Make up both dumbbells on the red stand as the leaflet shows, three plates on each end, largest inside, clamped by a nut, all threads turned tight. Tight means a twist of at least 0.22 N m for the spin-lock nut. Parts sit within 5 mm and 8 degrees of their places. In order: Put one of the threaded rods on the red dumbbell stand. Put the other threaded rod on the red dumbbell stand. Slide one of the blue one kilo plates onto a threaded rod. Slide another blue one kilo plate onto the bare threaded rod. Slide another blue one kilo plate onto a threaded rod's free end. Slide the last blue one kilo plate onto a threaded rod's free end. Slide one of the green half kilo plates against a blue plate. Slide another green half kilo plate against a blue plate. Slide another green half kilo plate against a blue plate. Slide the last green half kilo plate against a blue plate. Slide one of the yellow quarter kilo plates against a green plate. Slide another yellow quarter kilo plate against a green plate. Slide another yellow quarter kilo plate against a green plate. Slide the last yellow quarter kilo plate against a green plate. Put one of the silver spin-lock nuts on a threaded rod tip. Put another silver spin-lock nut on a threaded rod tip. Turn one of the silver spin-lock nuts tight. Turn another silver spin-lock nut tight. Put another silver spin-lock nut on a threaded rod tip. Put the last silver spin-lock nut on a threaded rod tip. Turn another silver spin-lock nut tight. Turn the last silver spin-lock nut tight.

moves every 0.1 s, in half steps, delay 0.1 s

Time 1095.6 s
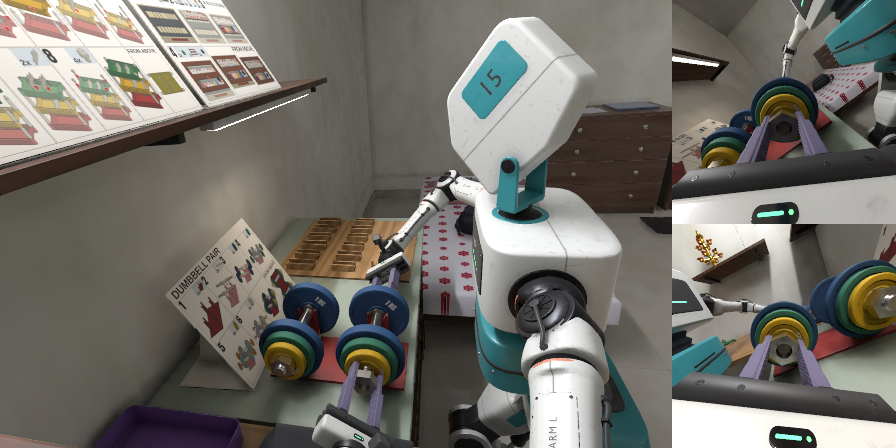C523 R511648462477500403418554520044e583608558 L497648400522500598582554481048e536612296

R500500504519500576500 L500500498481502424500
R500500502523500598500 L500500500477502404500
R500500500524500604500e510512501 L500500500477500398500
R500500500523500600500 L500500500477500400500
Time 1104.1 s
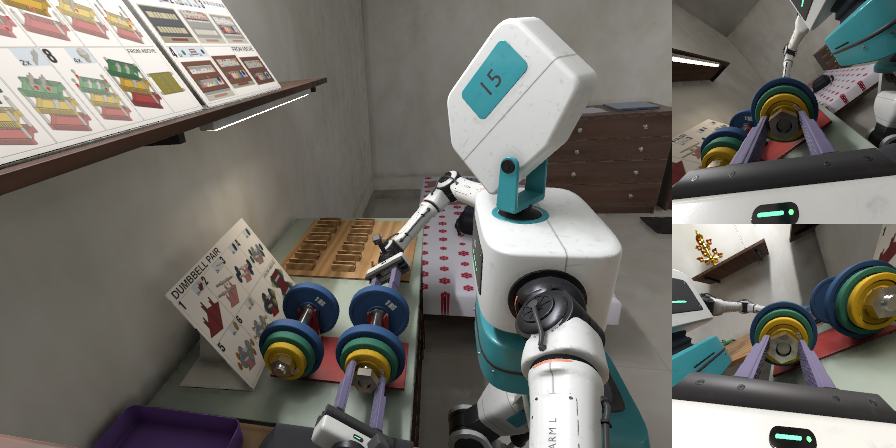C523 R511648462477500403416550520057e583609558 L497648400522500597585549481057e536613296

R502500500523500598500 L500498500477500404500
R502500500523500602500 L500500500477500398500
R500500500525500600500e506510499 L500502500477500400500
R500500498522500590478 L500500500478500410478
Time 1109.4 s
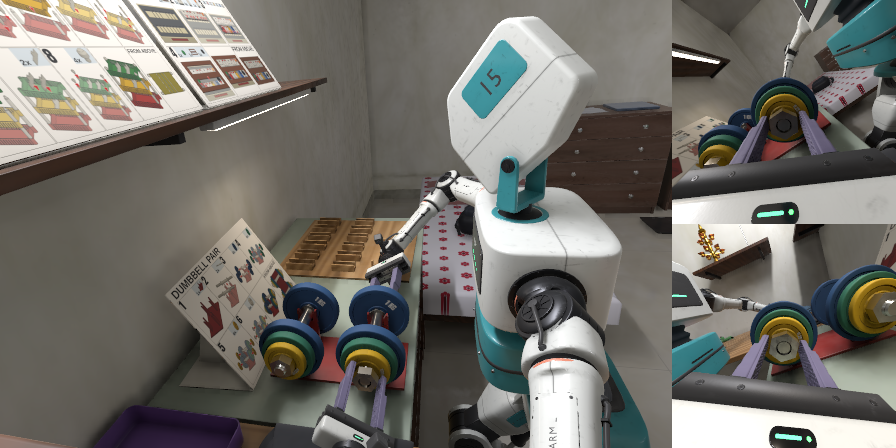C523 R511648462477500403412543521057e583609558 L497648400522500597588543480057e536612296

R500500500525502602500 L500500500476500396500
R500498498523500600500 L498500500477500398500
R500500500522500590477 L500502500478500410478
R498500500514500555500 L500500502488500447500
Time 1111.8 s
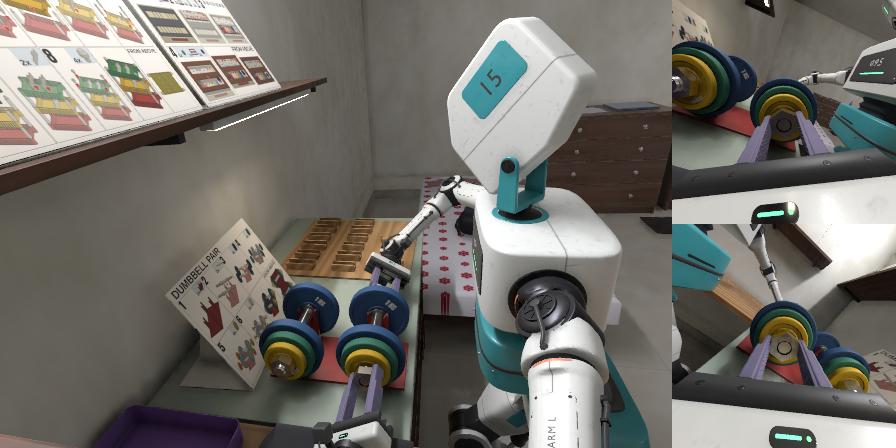C523 R511648462477500403415451520047e585612558 L497648400523500597585451480044e535611296

R500500498474500396500 L500500502524500604500
R500500498475500400500e486482500 L500500502523500602500
R500500498478500412512 L500500502522500590513
R500500500486500445500 L500500498512500555500
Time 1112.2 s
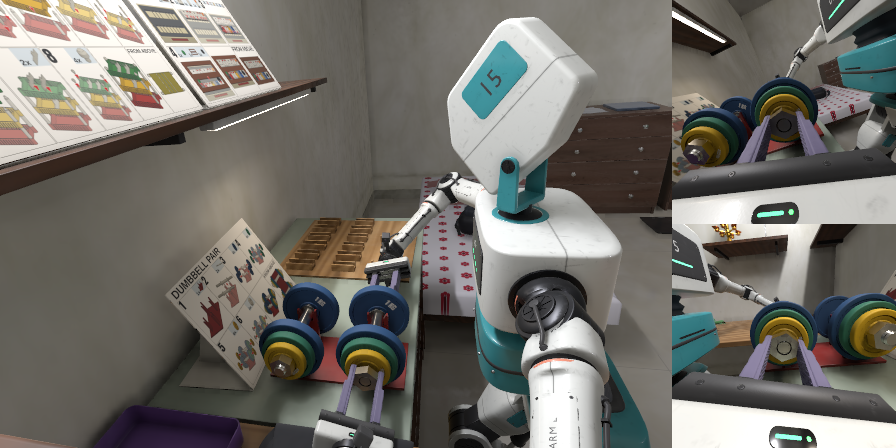C523 R511648462477500403408532522045e583609558 L497648400522500597592532479044e536612296

R500500504495500489500 L498500496503500512500
R500500504506502538500 L498500496492500463500
R500500502517500577500 L500500496481500424500
R500500500523500596500e510512501 L500500500477500402500
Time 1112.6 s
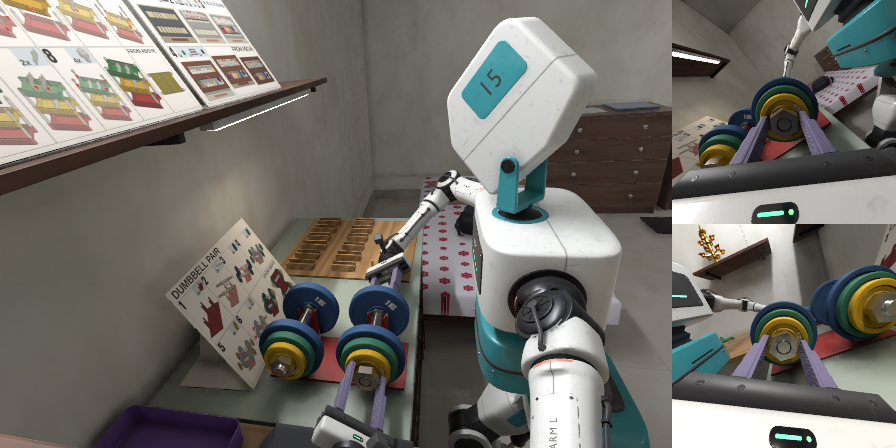C523 R511648462476500403412543521057e583609558 L497648400522500597588543480057e536612296

R498500500525500602500 L500500500476500396500
R500500500525500600500 L500500500477500400500
R500500500522500590478e506510499 L500500500478500410478
R500500500512500555500 L500500502488500445500
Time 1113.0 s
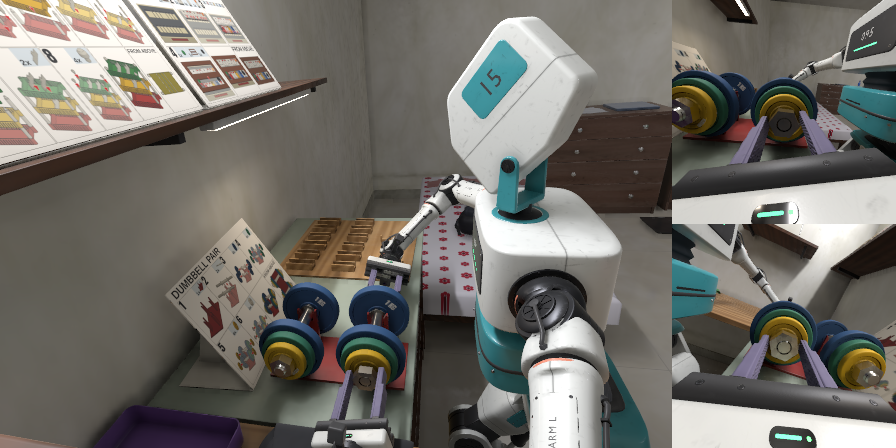C523 R511648462477500403408468522057e585612558 L497648400523500597592468479057e536612296

R500500498501500512500 L500500502499500488500
R500500496492500463500 L502500502508500537500
R500500498481500424500 L502500502517500577500
R500500500477500404500e490484501 L502500502523500596500
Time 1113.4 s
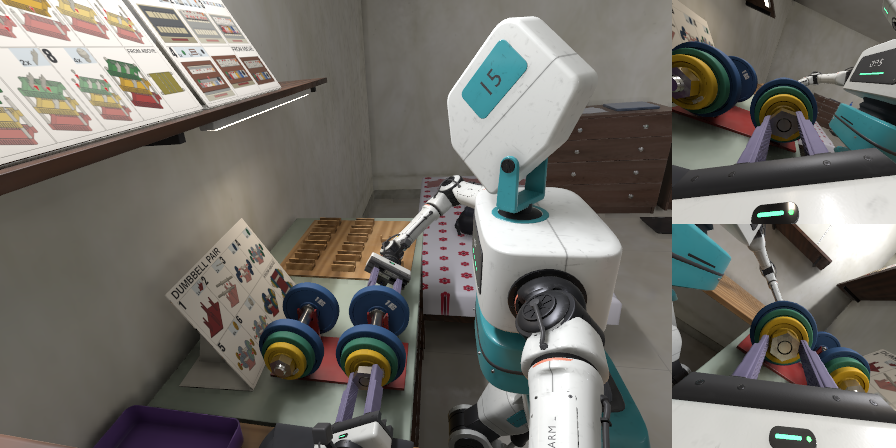C523 R511649462477499403415451521057e585612558 L497648400523500597585450480044e536612296

R500500500475500398500 L500500502524500604500e498498500
R500498498475500400500 L500500502523500602500
R500498498478500410500 L500500502520500590500
R498498500486500445500 L500500502512500553500
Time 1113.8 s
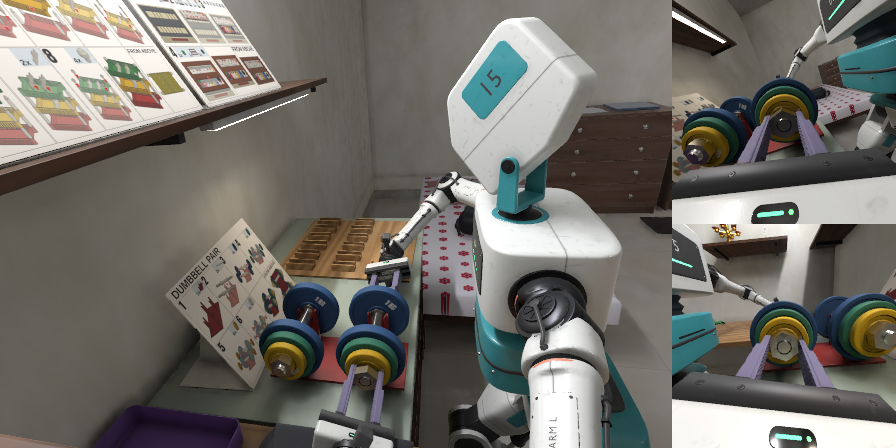C523 R511649462476500403408532522050e583609558 L497648400522500597592532479044e536612296

L500500502504500518500
R498500500
hold
R498500500500500502510 L500500502500500500512
R498500502500500500507 L500500500
R498500504500500504500 L500500498499500494500
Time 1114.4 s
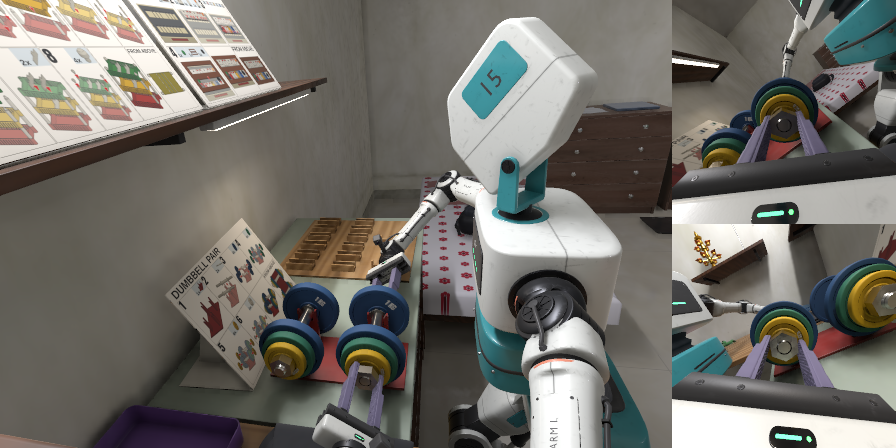C523 R511649462476500403419555520050e583608558 L497648400522500597582554481045e536612296

R501500506505500524500 L500500496492500461500
R500500504509500545500e500502500 L500500498481500424500
R500500500512500553500 L500500500477500404500
R500500498513500549478 L498500500477500398500
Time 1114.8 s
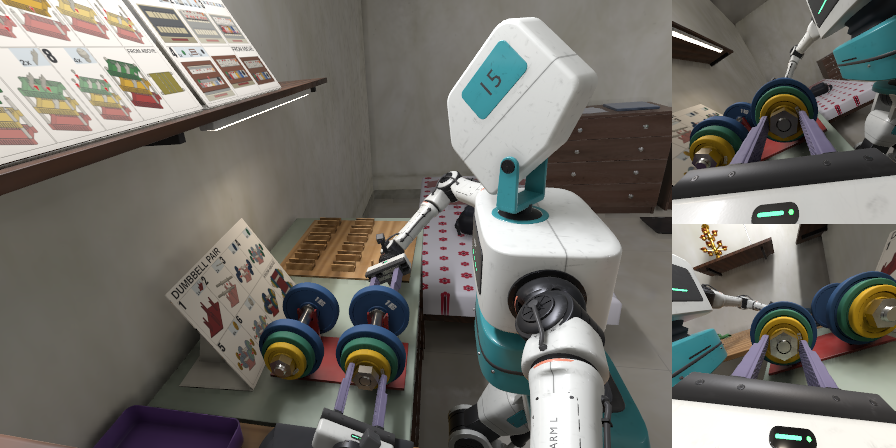C523 R511649462476500403411539522057e583609558 L497648400522500597594526478057e536612296

R502502500507500529500 L500500500477500400500
R500500498500500504500 L500500500478500410478
R500500498489500457500 L500500500486500445500
R500500498481500422512 L500500502497500488500
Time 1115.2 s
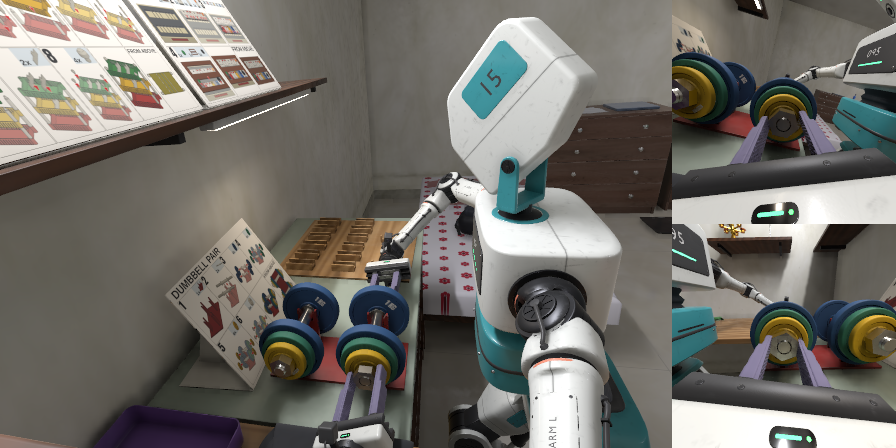C523 R511648462476500403404518523045e584610558 L497648400523500597586453480057e536612296

R500500500485500441500 L500500502510500537500
R500500502496500484500 L502500502519500576500
R500500502508500535500e500500500 L502500502523500596500e496500502
R500500500519500576500 L500500502526502604500
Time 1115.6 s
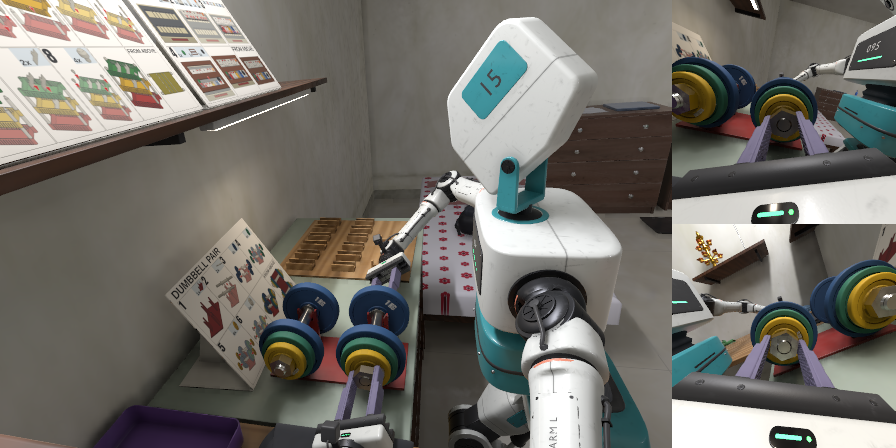C523 R511648462477500403418553520057e583608558 L497648400522501597594473479044e536612296

R500500500523500596500 L500500502525502602500
R500500500525500602500 L500500502522502590513
R500500500525500600500e506510499 L500500500514502553500
R500500500522500590478 L500500498503502512500
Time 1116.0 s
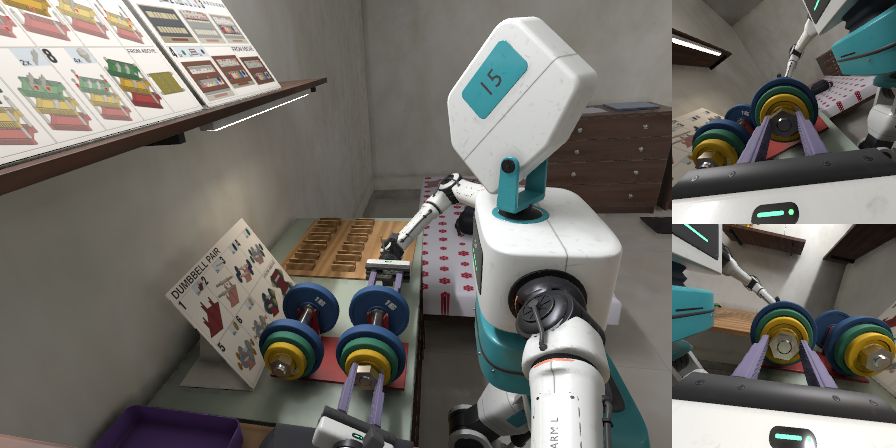C523 R511648462477500403404487523057e585611558 L497648400522500598586548481044e536612296

R498500498512500555500 L500500496492502463500
R500500498501500512500 L500500498481500424500
R500500498490500463500 L500500500477500404500
R500500498481500424500 L500500500477500398500
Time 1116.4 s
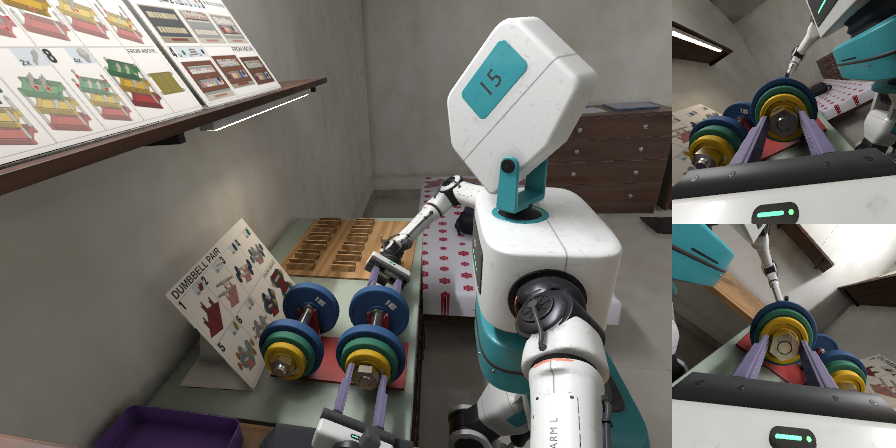C523 R511648462477499403418447520051e586613558 L497648400522500597594527478057e536612296

R500502498477500404500e490482501 L500500500477500398500
R500502498474500396500 L500498500480500410478
R500502498475500398500 L500500502488500447500
R500502498478500410512e488486499 L500500502497500488500
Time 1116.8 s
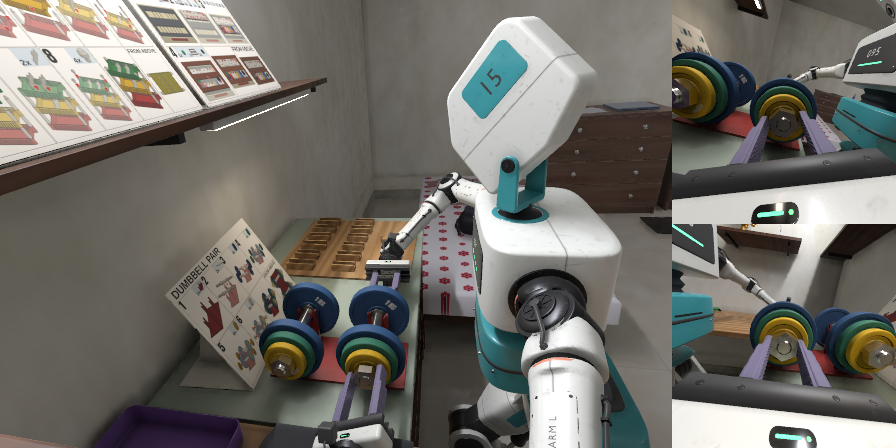C523 R511648462476500403404513523045e584610558 L497648400523500597586453480057e535612296

R500502502486500445500 L500500502508500537500
R500502504497500488500 L500498502519500576500e498496500
R500502504510500537500 L500498502523500596500
R500502504519500576500 L500498502524500604500
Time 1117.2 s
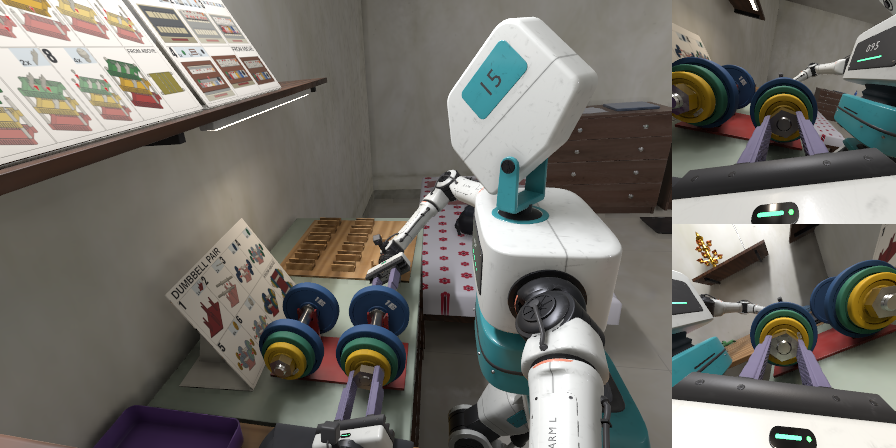C523 R511648462476500403418553520044e583608558 L497648400523500597594473478044e535612296

R500498502523500598500 L500498502525500602500
R500500500526500604500e506512499 L500498502522500590513
R502500500525500600500 L500498500514500553500
R500500500522500588478 L500498496503500512500
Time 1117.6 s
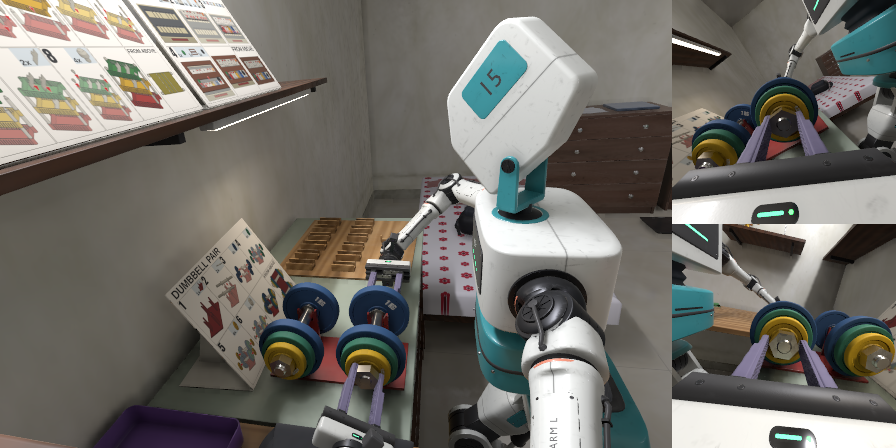C523 R511649462476500403404486523057e585611558 L497648400522500597586547480044e536612296

R500500498512500553500 L500500496492500463500
R500500498503500512500 L500502498481500424500
R500500498492500463500 L498500500477500404500
R500500498481500424500e488488499 L500500500476500396500
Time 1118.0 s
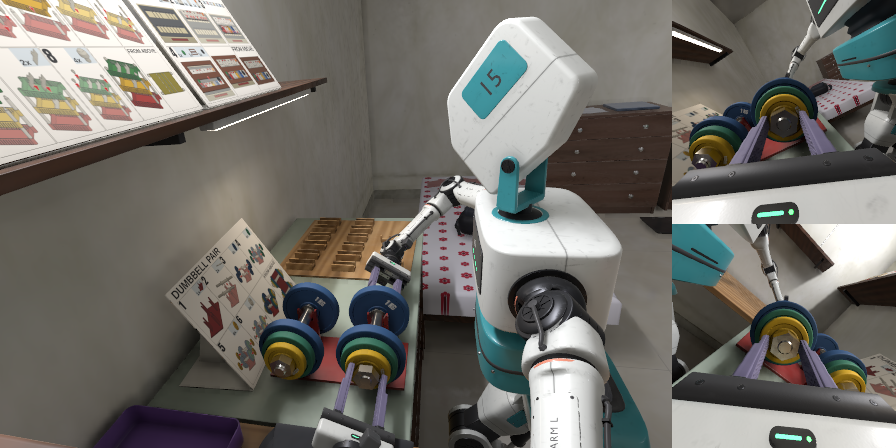C523 R511649462476500403418446520056e586613558 L497648400522500597591535479057e536612296

R502500498475500404500 L502502500477500398500
R500500498472500396500 L500500500480500412478
R500500498473500398500e486484500 L500500502488500447500
R500500498476500410512 L500500502497500488500
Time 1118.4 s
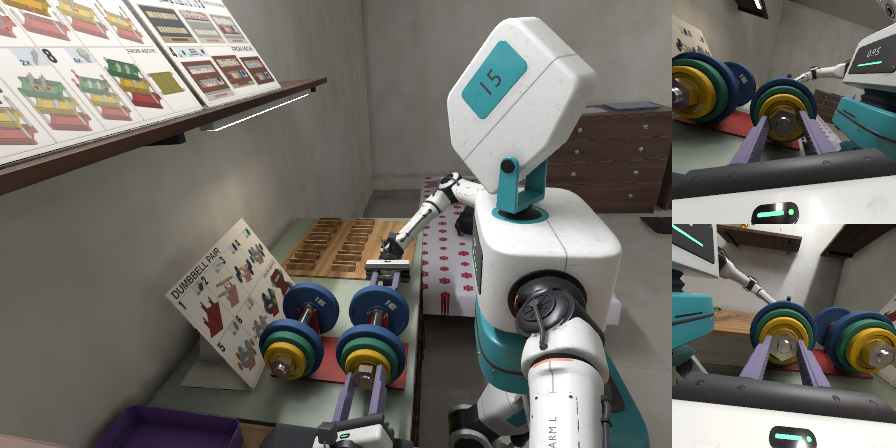C523 R511648462477501403404513523045e584610558 L497648400523500597586453480057e536612296

R500500502486500447500 L500500502508500537500
R500500504495502489500 L500498502519500576500e498496500
R500500504506502538500 L500498502523500596500
R500500504517500577500 L500498502523500602500
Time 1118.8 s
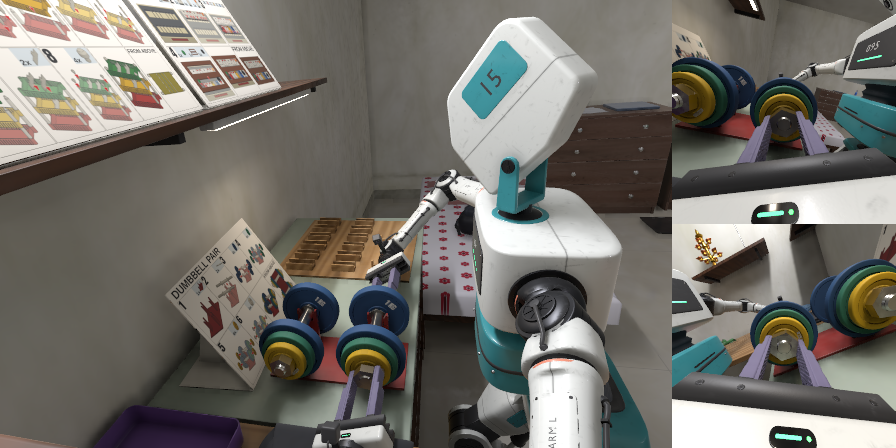C523 R511648462477501403418554520045e583608558 L497648400523500597591465479044e535612296

R500500502523500596500e510512501 L500498502523500600500
R500500500526500604500 L500498502522500590512
R500500500525500602500 L500498498514500555500
R500500500522500588478e506510499 L500498496503500512500
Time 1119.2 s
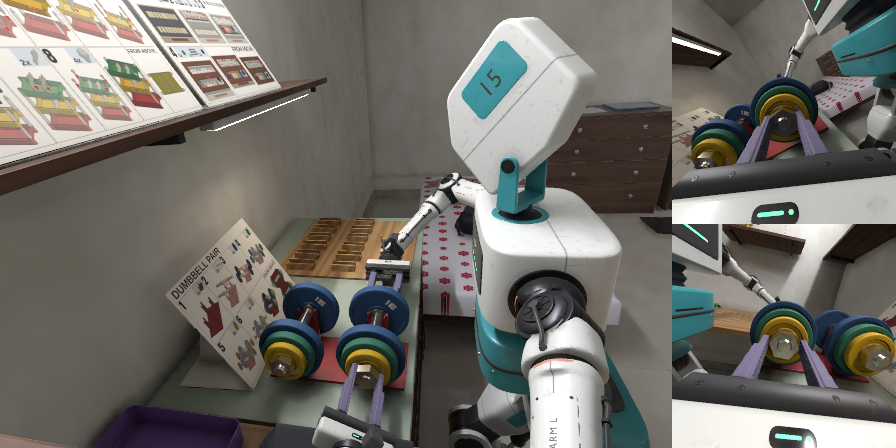C523 R511649462477500403403497523057e585611558 L497648400522500597589540479044e536612296

R500500498512500553500 L500498496492500463500
R500500496503500512500 L500500496481500424500
R500500498492500463500 L498502500477500404500
R500500498481500424500 L500502500476500396500
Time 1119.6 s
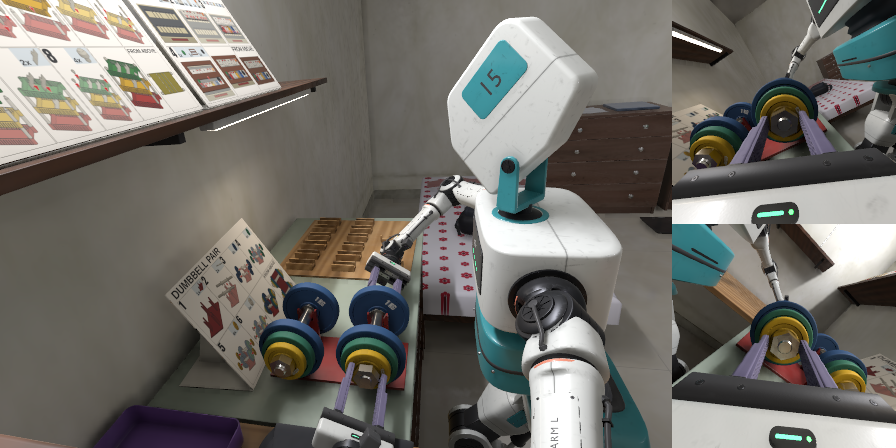C523 R511649462477500403417447520057e586612558 L497647400522500597594527478056e536612295

R500500498475500404500e488488499 L500502500477500398500
R498500500475500398500 L500500500480500412478
R498500500475500400500 L500500502488500447500
R500500498478500412500e488486499 L500500502497500488500
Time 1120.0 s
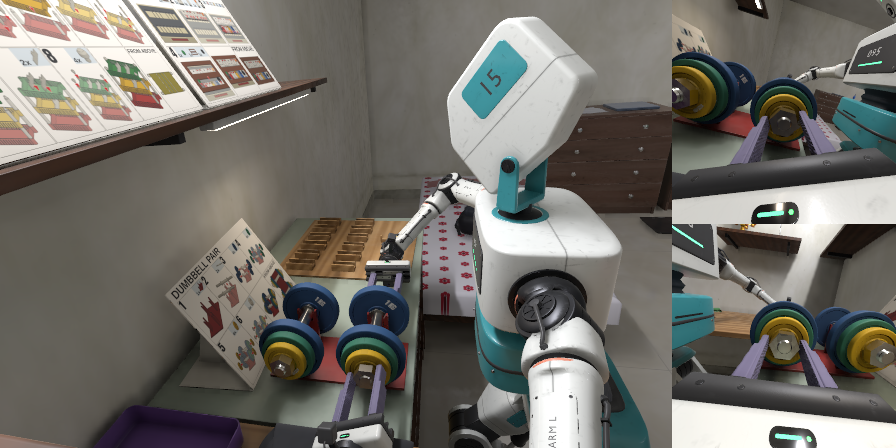C523 R511649462477500403404514523057e584610558 L497648400523500597586453480056e536612296

R500500500488500447500 L500500502508500537500
R500500500496500482500 L500500502519500576500e498496500
L500500502523500596500
L500500502523500602500
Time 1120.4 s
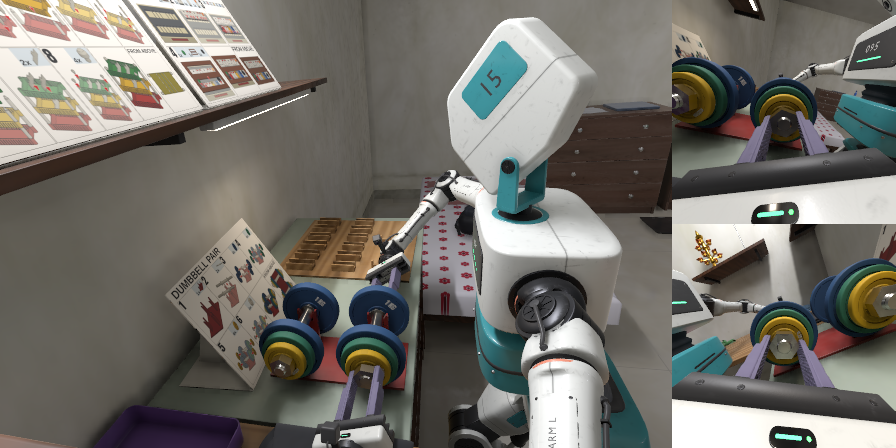C523 R511649462477500403418554520051e582608558 L497648400523500597594473478044e535612296

L500500502523500600500
L500500502522500590500
L500500502514500555500
hold
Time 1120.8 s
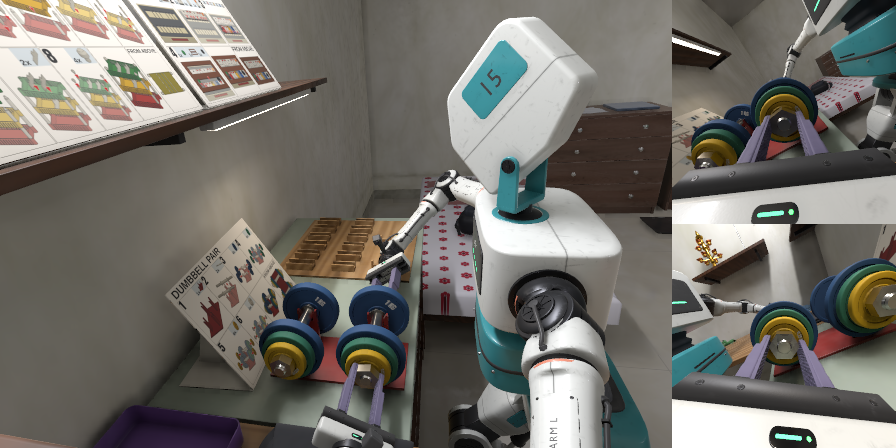C523 R511649462477500403418554520051e582608558 L497648400523500597589540479044e536612296

hold
L498500502500500500500
hold
R498500500500500500510 L498500502500500500513
R500500502500500500506 L500500500
R500500504501500506500 L500500496499500494500
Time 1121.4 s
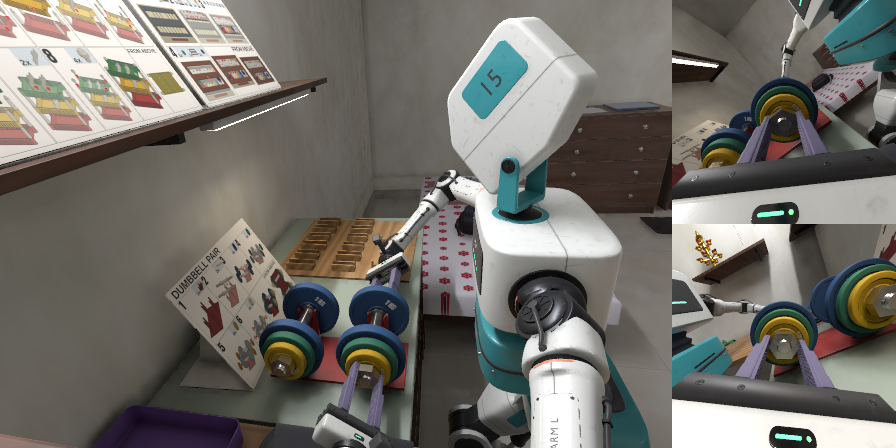C523 R511649462477500403418554520051e582608558 L497648400523500597582554481044e536612296

R501500506509500541500 L500500496492500461500
R500500502519500578500 L500500498481500424500
R500500500523500594500e510512501 L498498500477500404500
R500500500522500590478 L500500500477500398500
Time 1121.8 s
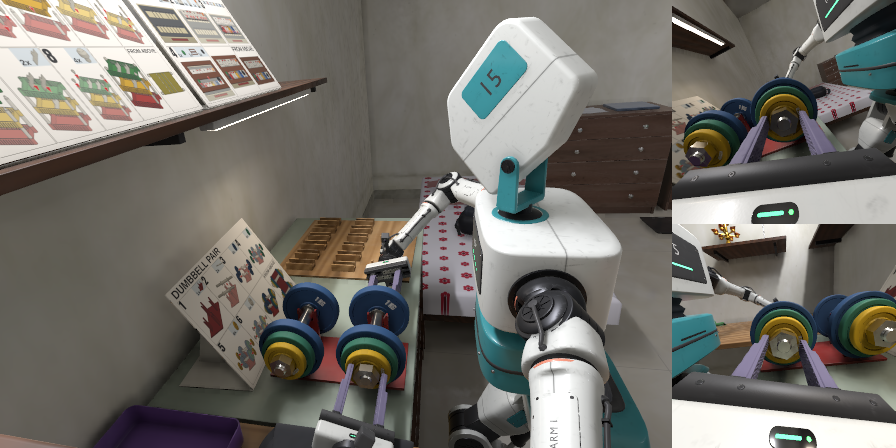C523 R511648462477500403404516523057e584610558 L497648400523500597596517478057e536612296

R500500498514500557500 L500500500477500400500
R500500496503500512500 L500500500478498410478
R500500496490500461500 L500500502488498445500
R500500496481500422500e492486501 L500500502499500488500
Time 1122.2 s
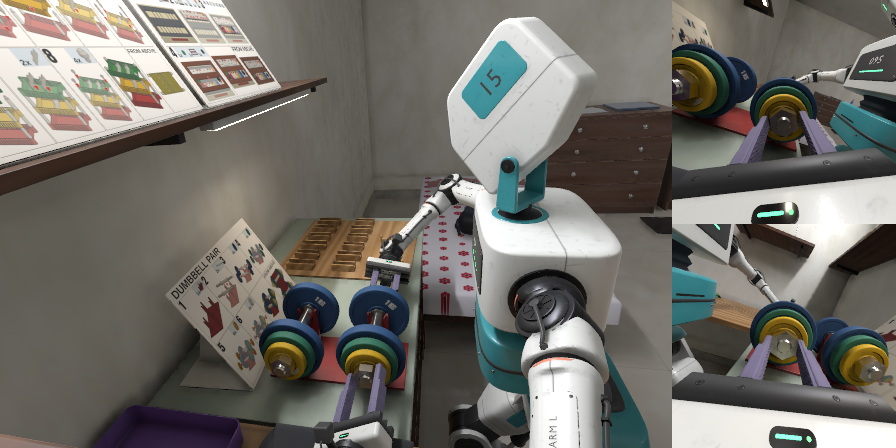C523 R511648462477500403404487523045e585611558 L497648400522500597583448481057e536612296

R500500496477500404500 L500502502508500537500
R500500496477500406512e488484499 L500500502517500577500e498498500
R500500498485500441500 L502500500523502596500
R500500500494500485500 L500500500523502602500
